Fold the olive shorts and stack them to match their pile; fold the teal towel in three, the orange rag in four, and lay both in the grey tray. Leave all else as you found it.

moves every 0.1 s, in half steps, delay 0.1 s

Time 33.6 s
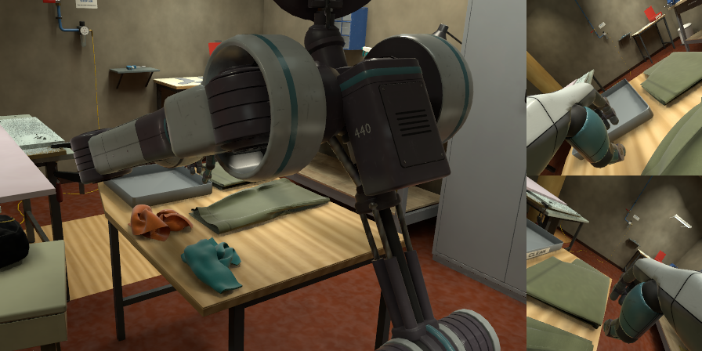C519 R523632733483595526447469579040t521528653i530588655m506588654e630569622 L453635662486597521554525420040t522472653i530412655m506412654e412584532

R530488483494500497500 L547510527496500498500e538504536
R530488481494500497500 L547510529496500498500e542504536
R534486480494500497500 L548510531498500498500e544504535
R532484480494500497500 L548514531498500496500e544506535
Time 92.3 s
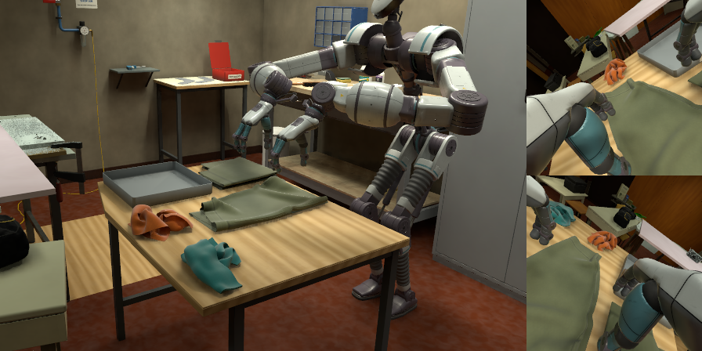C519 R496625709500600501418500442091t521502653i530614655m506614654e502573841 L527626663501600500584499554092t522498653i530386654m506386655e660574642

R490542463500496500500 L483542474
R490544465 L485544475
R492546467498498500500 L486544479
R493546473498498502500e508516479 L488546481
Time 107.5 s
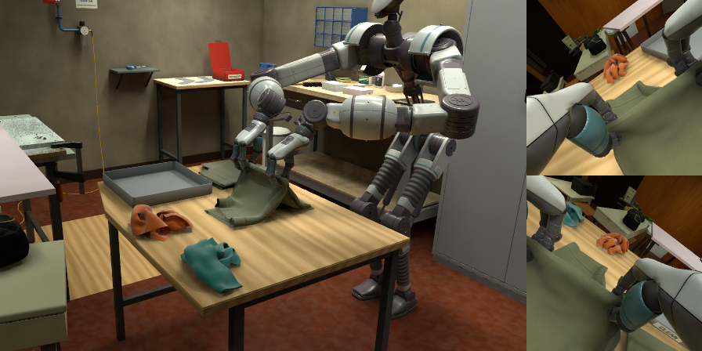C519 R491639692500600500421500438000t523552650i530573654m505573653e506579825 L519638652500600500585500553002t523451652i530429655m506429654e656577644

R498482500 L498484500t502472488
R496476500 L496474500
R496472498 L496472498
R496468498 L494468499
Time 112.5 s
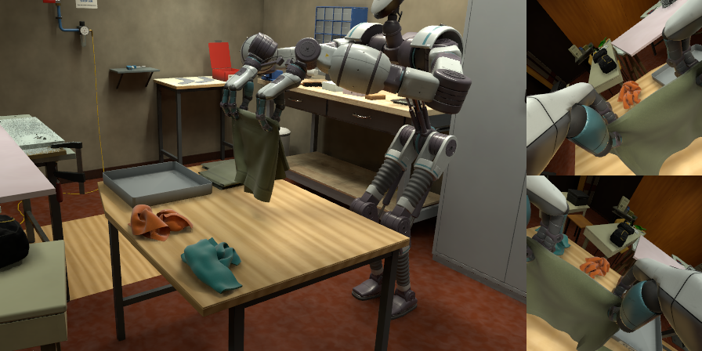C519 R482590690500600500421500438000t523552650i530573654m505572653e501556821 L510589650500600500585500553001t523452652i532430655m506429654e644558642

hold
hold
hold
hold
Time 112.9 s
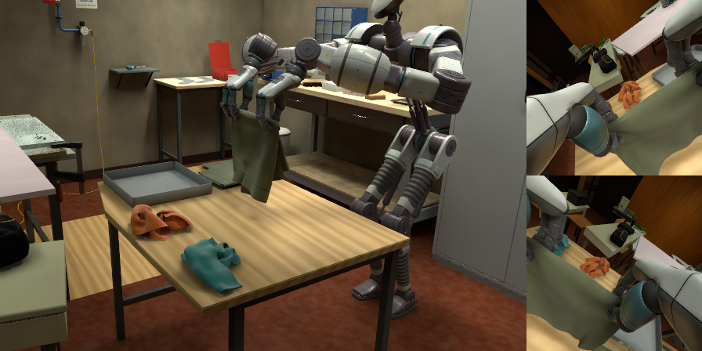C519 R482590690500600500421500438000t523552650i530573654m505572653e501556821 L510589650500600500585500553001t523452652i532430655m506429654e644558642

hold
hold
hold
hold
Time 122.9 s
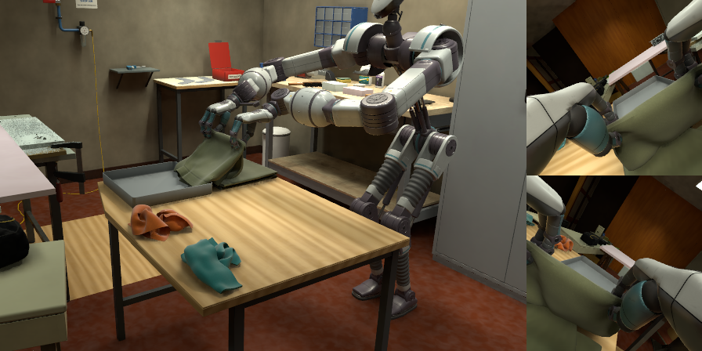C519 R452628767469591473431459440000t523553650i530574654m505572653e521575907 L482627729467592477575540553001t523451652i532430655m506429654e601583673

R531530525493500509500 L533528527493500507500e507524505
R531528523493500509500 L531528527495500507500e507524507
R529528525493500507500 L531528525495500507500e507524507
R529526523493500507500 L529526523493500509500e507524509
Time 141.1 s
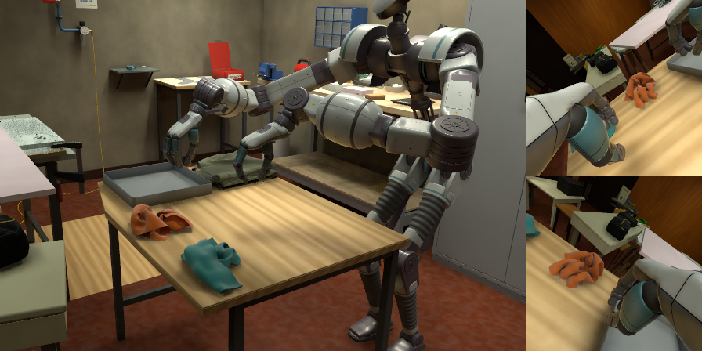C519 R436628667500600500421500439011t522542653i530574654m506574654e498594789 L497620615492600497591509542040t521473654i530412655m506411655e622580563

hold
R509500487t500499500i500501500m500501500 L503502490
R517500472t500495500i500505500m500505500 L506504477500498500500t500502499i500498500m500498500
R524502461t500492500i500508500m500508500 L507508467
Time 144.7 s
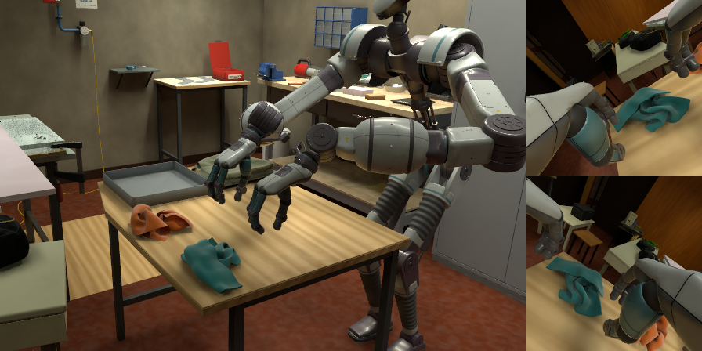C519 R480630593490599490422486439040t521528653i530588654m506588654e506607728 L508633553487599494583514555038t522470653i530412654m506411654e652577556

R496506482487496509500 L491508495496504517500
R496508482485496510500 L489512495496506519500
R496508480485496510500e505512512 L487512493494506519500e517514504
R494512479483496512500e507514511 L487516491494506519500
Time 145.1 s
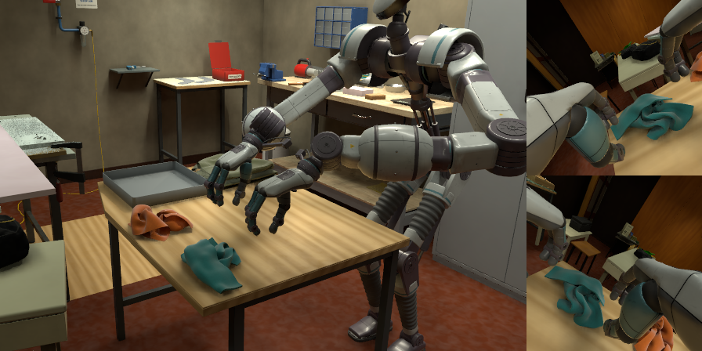C519 R480631589484597481425475439040t521528653i530588654m506588654e508610729 L505634552476597491582525551040t521472653i530412654m506412654e655580556

R492512479483496512500 L485516490494506521500
R492518481481496512500 L485522488494506523500
R490518481481496512500 L483522488494506523500
R486520481481496512500 L483524488494506521500
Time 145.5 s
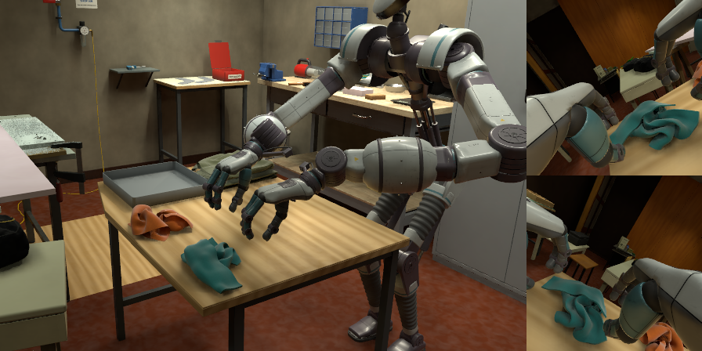C519 R478634584477592469429462441040t521528653i530588654m506588654e510613731 L501637549462592488579539546040t521472653i530412654m506412654e658584558

R484520482481496512500 L481524488494506521500
R484520484481496512500 L482528486494506523500
R484522484481496512500 L482528486494506521500
R484522486483498512500e519524506 L483528488494504519500
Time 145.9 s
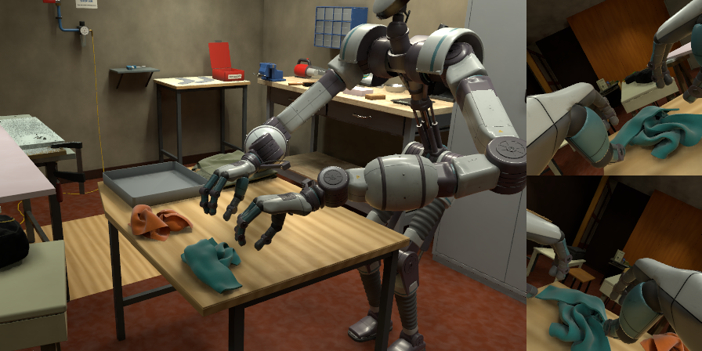C519 R474637579470585457435449444040t521528653i530588654m506588654e514619733 L496642547448584487574553541040t521472653i530412654m506412654e659594562

R483522488485498512500 L482526486496504517500
R483522488491498507500 L483532488
R483526488 L480530486498500504500
R483528488 L480532486
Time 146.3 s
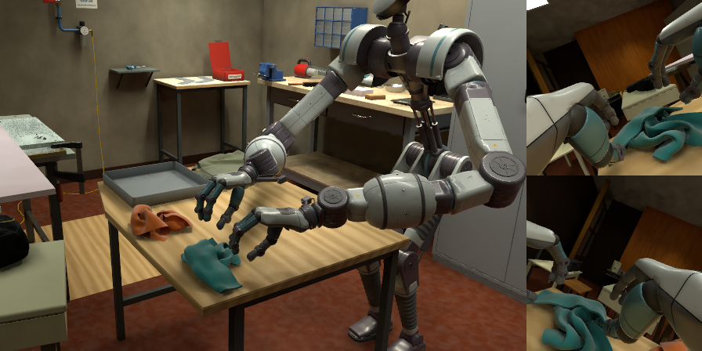C519 R471642576465578448440439448040t521528653i530588654m506588654e517623733 L492647544439578487570561537040t521472653i530412654m506412654e657605568

R483532490498500500500 L483534488
R483528490 L485528488e477512511
R487526491 L485524492
R493514495 L491514493
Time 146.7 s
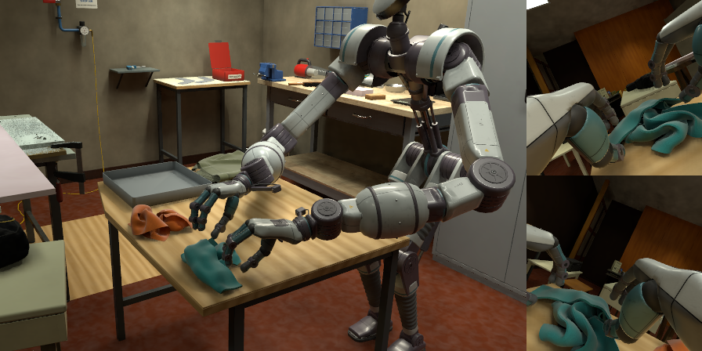C519 R467648574465578447440439449040t521528653i530588654m506588654e519624730 L488654541438578487569562537040t521472653i530412654m506412654e652609571

hold
hold
hold
R496500496 L496500498
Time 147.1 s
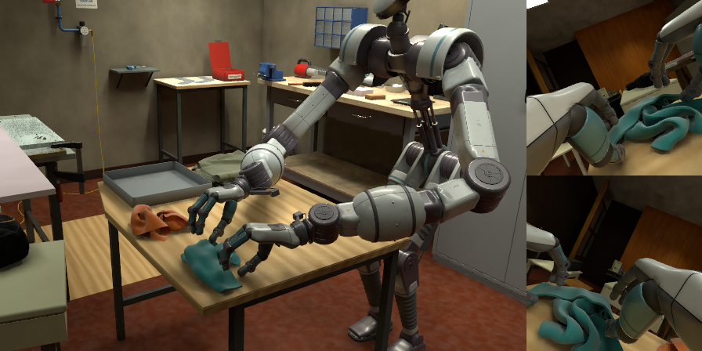C519 R466650573465578447440439449040t521528653i530588654m506588654e520624729 L487656540438577486569562537040t521472653i530412654m506412654e651610572

R491502493 L491502495
R487500491 L487502493
R487500491 L487502493
R487500489 L485498492
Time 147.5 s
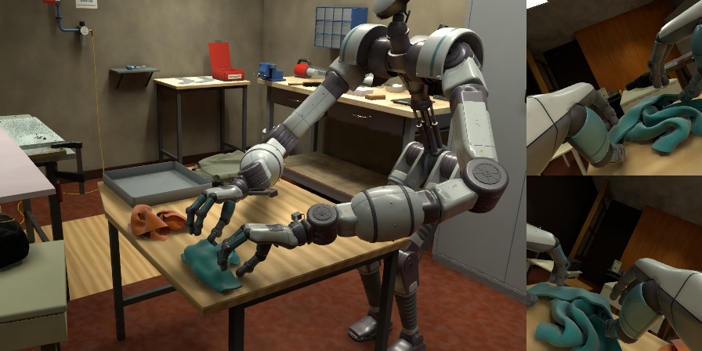C519 R465650572465578447440439449040t521528653i530588654m506588654e520624728 L486656539438577486569562537040t521472653i530412654m506412654e649610573

R487502489e495488487 L485498490
R485500488e493488487 L485500490
R483498490 L485502492
R487498489 L485500492
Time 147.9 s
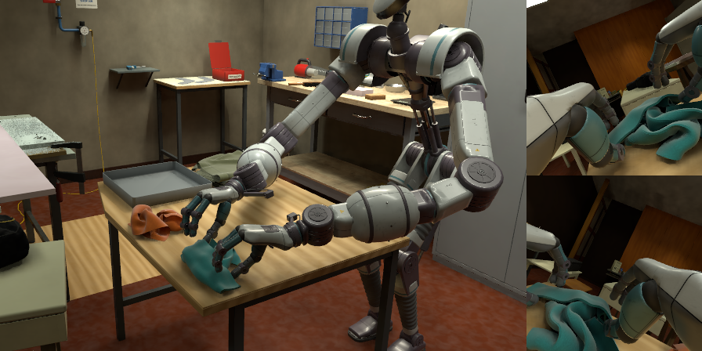C519 R462650570465578447440438449040t521528653i530588654m506588654e519622725 L482656537438577486569562537040t521472653i530412654m506412654e645610573

R487494491 L487496489
R489496493 L491498491
R489498493 L493500495
L496500496
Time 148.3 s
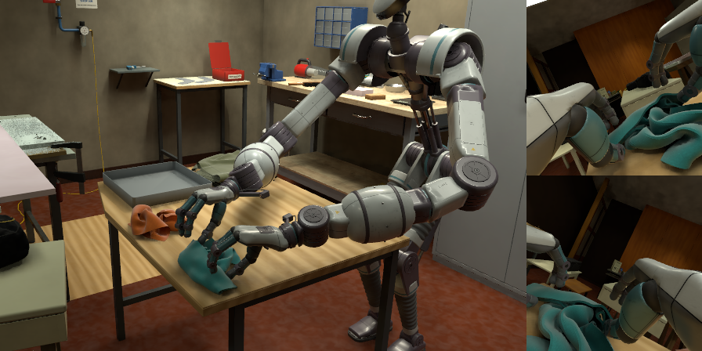C519 R459649568465578447440439449040t521528653i530588654m506588654e519620723 L480656536438577486569562537040t521472653i530412654m506412654e642609572

L498500498
hold
hold
hold
hold
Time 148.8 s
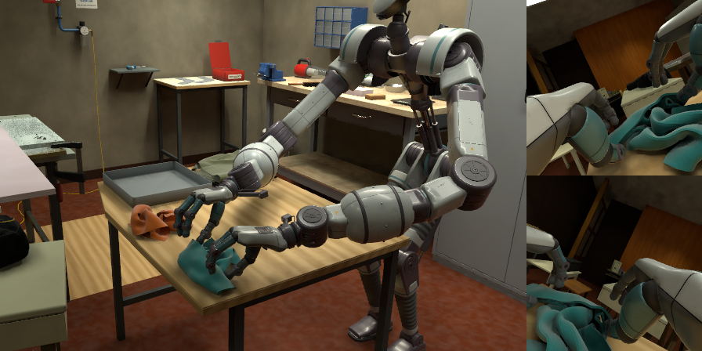C519 R458649567465578447440439449040t521528653i530588654m506588654e519620722 L479656535438577486569562537040t521472653i530412654m506412654e641609573

R504502500 L500500502
R508506501 L503500506
R508508501 L505500506
R504508500 L505500506
R500508496 L505500506
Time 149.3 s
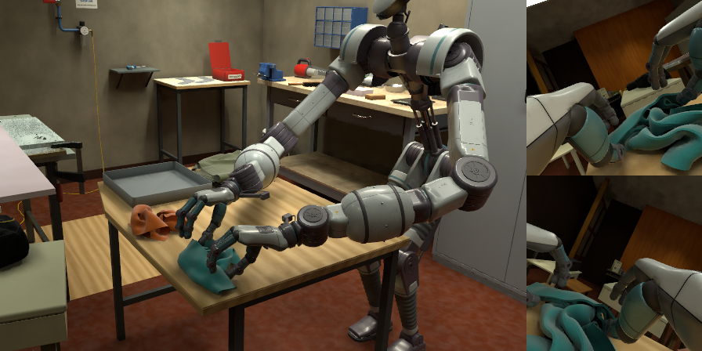C519 R459650567465578447440439449040t521528653i530588654m506588654e519621722 L480656536438577486569562537040t521472653i530412654m506412654e642609573

R495510492
R493506491 L502500502
R491502491 L500500502
R487500491
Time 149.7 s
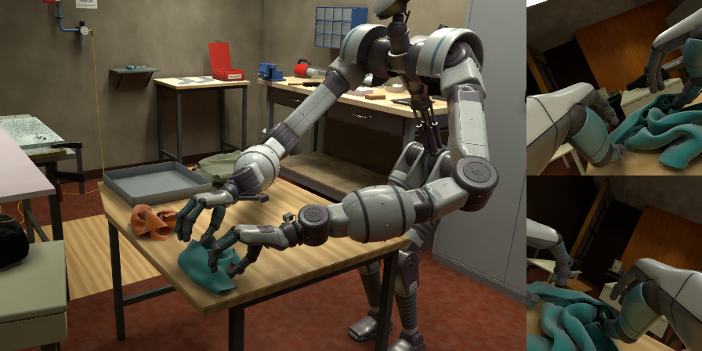C519 R458652566465578447440439449040t521528653i530588654m506588654e520621720 L480656537438577486569562537040t521472653i530412654m506412654e643609573

R483500488
R483500488
R485500488
R487500489
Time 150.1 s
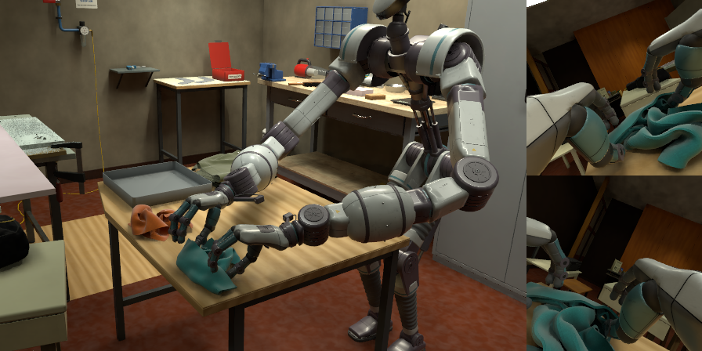C519 R455652563465578447440439449040t521528653i530588654m506588654e520619717 L480656537438577486569562537040t521472653i530412654m506412654e643609573

R489498491e495488488
R494498497
R496494498
R498492498
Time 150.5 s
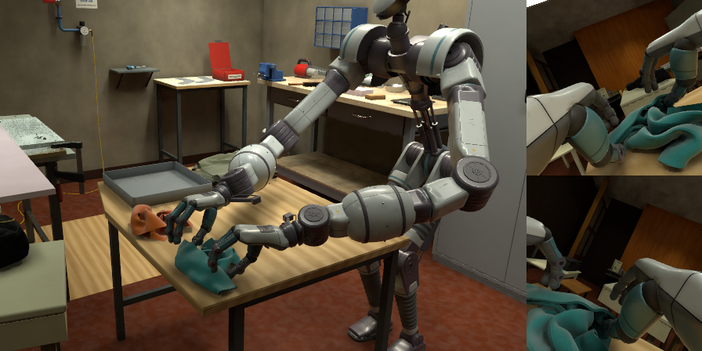C519 R453652562465578447440439449040t521528653i530588654m506588654e519617714 L480656537438577486569562537040t521472653i530412654m506412654e643609573

R500488498
R500488500
R500486500
R498486500
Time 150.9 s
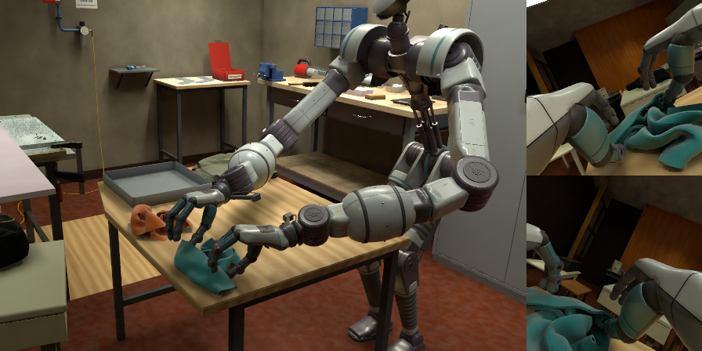C519 R453649562465578447440439449040t521528653i530588654m506588654e519616714 L480656537438577486569562537040t521472653i530412654m506412654e643609573

R500488500
hold
R500498500
hold
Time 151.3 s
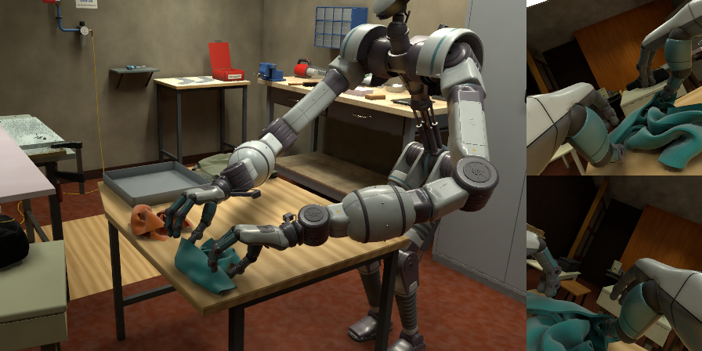C519 R453647562465578447440439449040t521528653i530588654m506588654e518616715 L480656537438577486569562537040t521472653i530412654m506412654e643609573

hold
R498500498504500496500t500496500i500504500m500503500
R496502498509500491500t500495500i500505500m500505500
R496500496513500489500
R496504496514500484500
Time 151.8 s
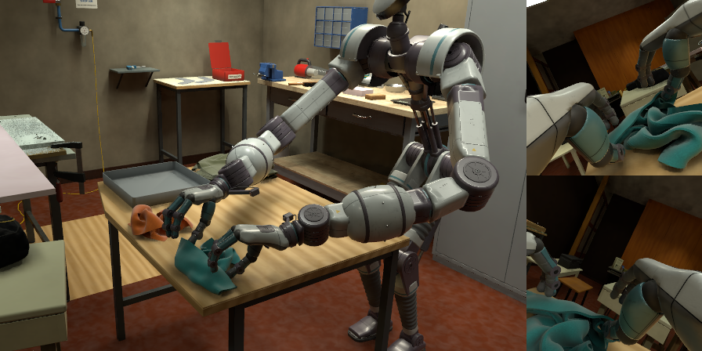C519 R452647561468581451437443447047t521524653i530592654m506592654e516613714 L480656537438577486569562537040t521472653i530412654m506412654e643609573

R493502495514500482500
R493502495514500482500e476450478
R493502495516500482500
R493500495514500482500
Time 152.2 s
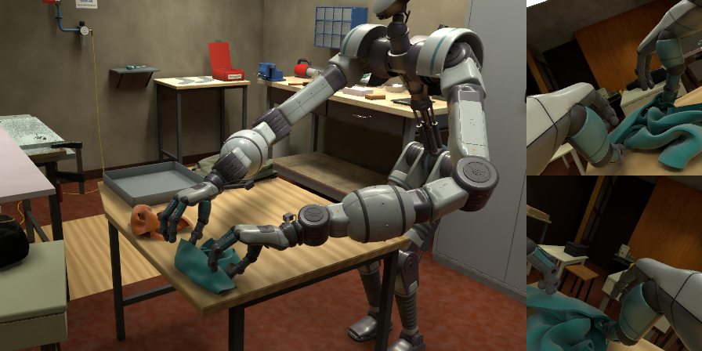C519 R451649561478589459431456442050t521523653i530593654m506593654e512605710 L480656537438577486569562537040t521472653i530412654m506412654e643609573

R496502496512498485500
R496502496511500489500t500502500i500499500m500499500
R498498498507500493500m500500501
R504502502t501508499i500496499m500498500
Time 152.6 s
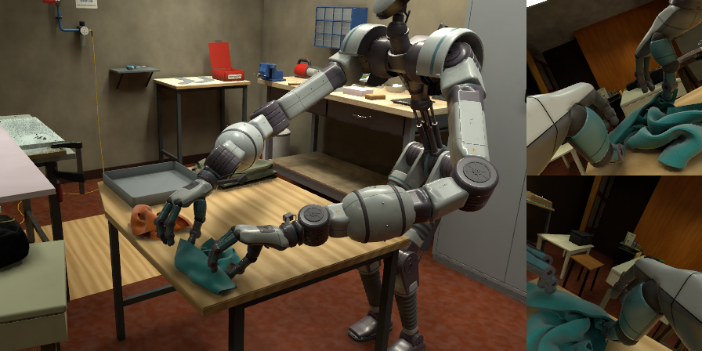C519 R451649560488593467428469439048t521524653i530593654m506593654e510597705 L480656537438577486569562537040t521472653i530412654m506412654e643609573

R505502506500500500500t500502500i500498500m500498500
R504502504t500503500i500496500m500495500
R504500504t499502501m500495500
R504502504i500496500m500495500
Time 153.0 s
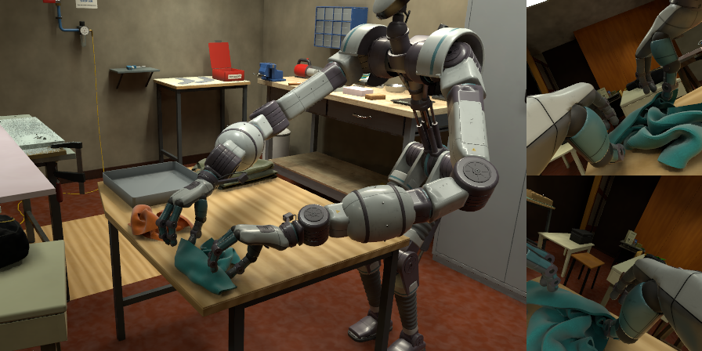C519 R451650561488594467427469438040t522528653i530589654m506590654e509597706 L480656537438577486569562537040t521472653i530412654m506412654e643609573

R504502504t500503500i500496500m500495500
R504502504t500504500i500496500m500495500
R504502504t500505500i500496500m500495500
R504504504i500496500m500495500
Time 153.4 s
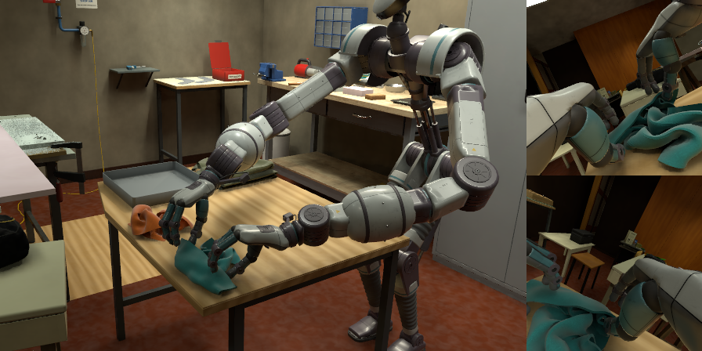C519 R453650562488594467428469438031t521533653i530584654m506583654e509598707 L480656537438577486569562537040t521472653i530412654m506412654e643609573

R504502504t500504500i500496500m500496500
R503502506t500504500i500496500m500495500
R503502506t500505500i500496500m500496500
R504502504t500505500i500496500m500496500
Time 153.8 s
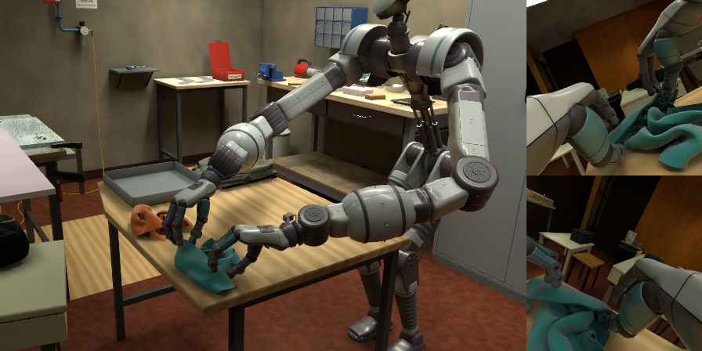C519 R453650563488594467428469438020t521538653i530579654m506577654e509599708 L480656537438577486569562537040t521472653i530412654m506412654e643609573

R504502502t500505500i500496500m500496500
R504502504t500505500i500496500m500496500
R504502504t500504500i500496500m500496500
R504500504i500496500
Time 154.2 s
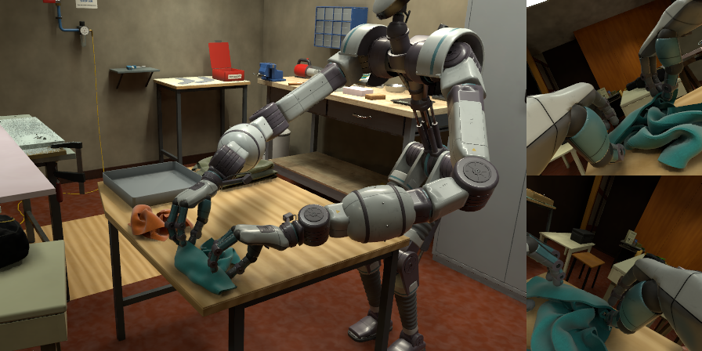C519 R454651563488594467427469438009t522544653i530574654m506572655e509600709 L480656537438577486569562537040t521472653i530412654m506412654e643609573

R502500502t500507498i500496499m500497499
Rt501517495i500490497m500494498
Rt502523491i499486495m500492497
Rt503526489i499483493m501491496
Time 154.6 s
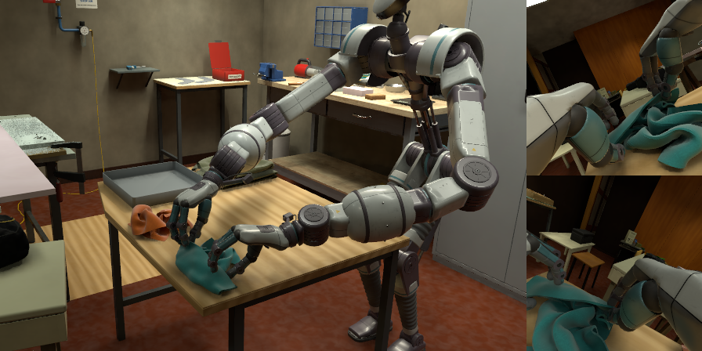C519 R455651564488594467427469438000t522550652i530570654m506568654e509600710 L480656537438577486569562537040t521472653i530412654m506412654e643609573

Rt503527488i499482492m501491496
Rt503527488
hold
Ri500482492
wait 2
R502494502500500502500
R504486504500500504500
R507482505501500506500
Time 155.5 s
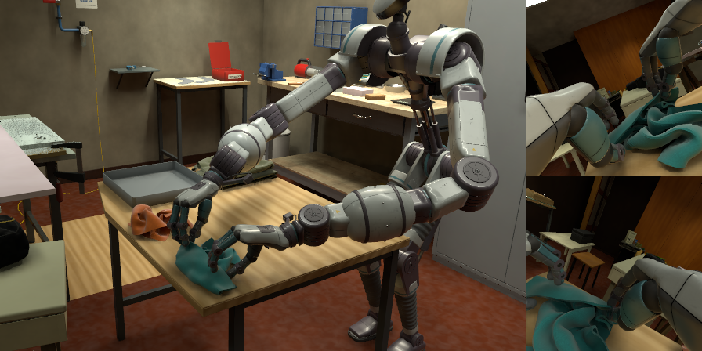C519 R455651564487594467428469438000t522551652i530570654m506567653e509600710 L480656537438577486569562537040t521472653i530412654m506412654e643609573

R507480505501500508500
R507478505501500508500e491498513
R507478505499502508500e491496513
R509476507499502510500e493498513
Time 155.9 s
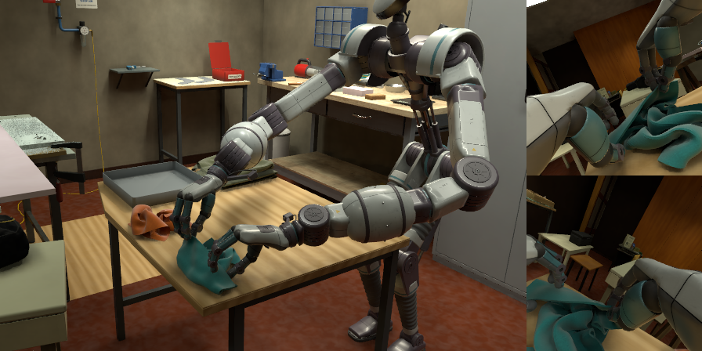C519 R456646565483593467429465438000t522551652i530570654m506567653e508601712 L480656537438577486569562537040t521472653i530412654m506412654e643609573

R511474505501500510500e495500511
R509478505501500508500e497500508
R507480505501500508500
R504482504501500506500
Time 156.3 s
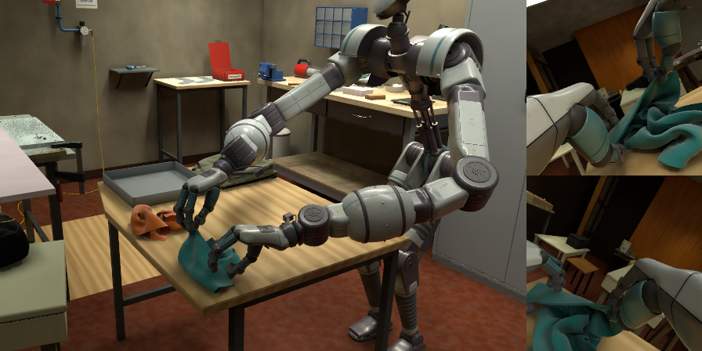C519 R458641566476591467431460439000t522551652i530570654m506567653e507600715 L480656537438578486569562537040t521472653i530412654m506412654e643609573

R504488504500500504500
R502492502500500504500
L500500500
hold
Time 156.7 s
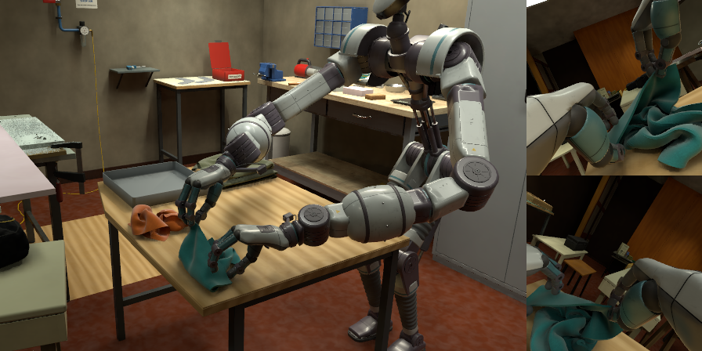C519 R458638567472591468433458439000t522551652i530570654m506567653e506600716 L480656537438577486569562537040t521472653i530412654m506412654e643609573

hold
R502498502 L500500500502502500500
R504496502 L498500502504502500500
R506494503 L498500500506502499500
R506494503 L498502502506504499500
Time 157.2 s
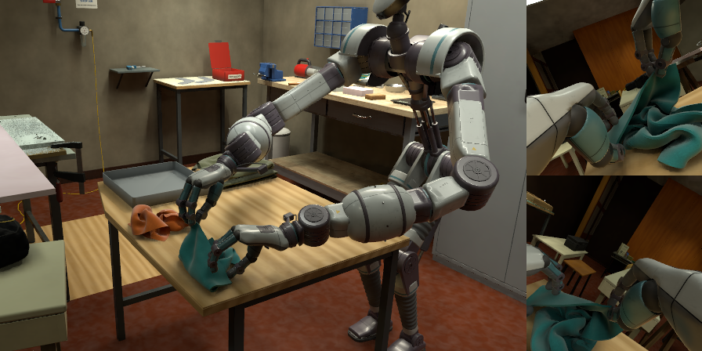C519 R459638567472590468433458439000t522551652i530570654m506567653e506600716 L480656537438578488569561538040t521472653i530412654m506412654e643608572

R506494503 L500500500506504499500
R506494501 L498500500508504499500
R506494501 L498502502508506499500
R504494502 L498500502508506499500
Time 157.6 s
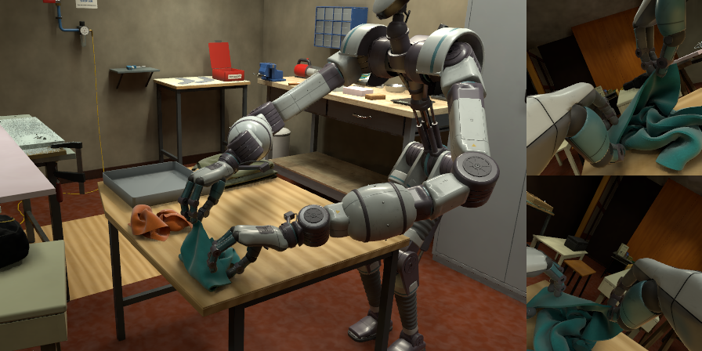C519 R460636568472590468433458439000t522551652i530570654m506567653e506600717 L480656538438578493571559539040t521472653i530412654m506412654e642605570

L500502500508506499500
L498500498508504499500
L493500495506504499500
L487498489
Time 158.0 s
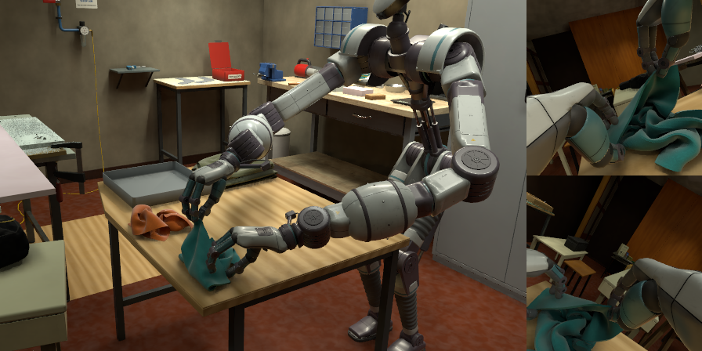C519 R461635568472590468433458439000t522551652i530570654m506567653e506600717 L479657538438579500573557539040t521472653i530412654m506412654e640600568

L480500486502500500500
L478500484
L485496488
L493494489
